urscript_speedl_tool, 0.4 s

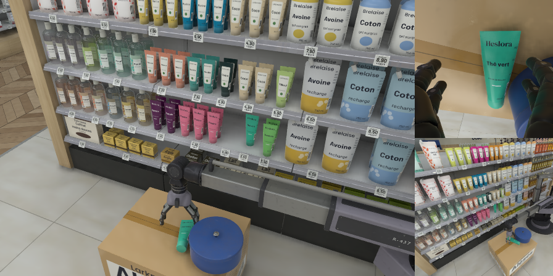R -112 1002 921, -2 99 -14, 99 0 -13, 120, tips 18 -68 147, 18 68 147, -18 68 147, -18 -68 147. Camera 1353, 0 55 84, 100 0 0

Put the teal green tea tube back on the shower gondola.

speedl(in_tool([0.012, 0.000, 0.062, 0.00, -0.02, 0.00]), a=5)
rq_move(13)
set_thumb([0.000, 0.000, 0.000])
set_index([0.000, 0.000, 0.000])
set_middle([0.000, 0.000, 0.000])
set_ring([0.000, 0.000, 0.000])
